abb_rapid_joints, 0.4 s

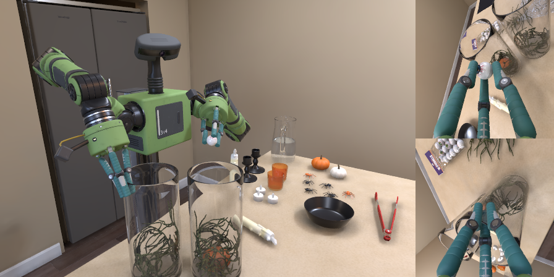R joints -6 135 -10 87 -40 52 53, 496 -501 249, 45 -3 -89, -80 -45 -39, 8. L joints 73 -8 -48 92 -138 73 7, 519 -231 299, 49 -76 -43, -87 -44 -22, 27. Torso joints 747. Camera 971 -826 531, -59 75 -30, 79 61 -2
T_ROB_R: MoveAbsJ [-6.3,134.8,-10.0,87.5,-40.4,51.7,53.2], vmax, fine, tool0;
T_ROB_R: g_MoveTo 8.5;
T_ROB_L: MoveAbsJ [72.8,-7.9,-47.7,91.8,-137.8,72.9,6.7], vmax, fine, tool0;
T_ROB_L: g_MoveTo 27.1;
Set_torso [746.8];

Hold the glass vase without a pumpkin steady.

T_ROB_R: MoveAbsJ [-6.0,134.5,-9.8,87.1,-39.9,52.6,52.9], vmax, fine, tool0;
T_ROB_R: g_MoveTo 0.0;
T_ROB_L: MoveAbsJ [80.7,-17.6,-60.0,74.3,-133.4,47.1,5.6], vmax, fine, tool0;
T_ROB_L: g_MoveTo 0.4;
